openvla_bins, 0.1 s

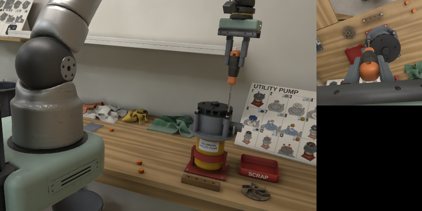R 227 -129 797, -8 96 26, -82 -21 53, 31. Base. Camera 448, 7 -97 -25

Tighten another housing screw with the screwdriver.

128 124 127 128 121 126 50 128 128 128
